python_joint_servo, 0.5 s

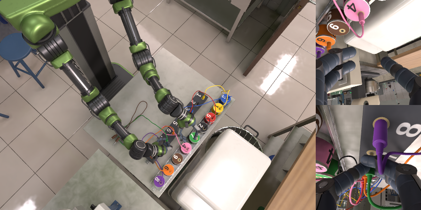R joints 7 38 65 47 -66 166, 748 -151 75, 0 59 -81, -96 -22 -16, 0, tips 0 -6 142, 12 -2 142, -12 14 147. L joints -25 50 63 -39 -63 -97, 837 -77 213, 56 -32 -77, 68 70 21, 36, tips 0 27 145, 12 -26 147, -12 -26 147. Torso joints 535. Base. Camera 855 -362 1369, -21 26 -94, 76 65 1
right.servo_j([0.127, 0.663, 1.138, 0.815, -1.151, 2.892])
right.gripper.move(0.000)
right.move_thumb(0.000, -0.006, 0.142)
right.move_index(0.012, -0.002, 0.142)
right.move_middle(-0.012, 0.014, 0.147)
left.servo_j([-0.444, 0.881, 1.102, -0.683, -1.095, -1.688])
left.gripper.move(0.036)
left.move_thumb(0.000, 0.027, 0.145)
left.move_index(0.012, -0.026, 0.147)
left.move_middle(-0.012, -0.026, 0.147)
torso.move(0.535)
base.move(0.000, 0.000, 0.000)

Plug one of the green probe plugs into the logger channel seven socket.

right.servo_j([0.116, 0.666, 1.171, 0.791, -1.180, 2.887])
right.gripper.move(0.009)
right.move_thumb(0.000, -0.016, 0.146)
right.move_index(0.012, 0.015, 0.146)
right.move_middle(-0.012, 0.015, 0.146)
left.servo_j([-0.444, 0.880, 1.104, -0.682, -1.096, -1.689])
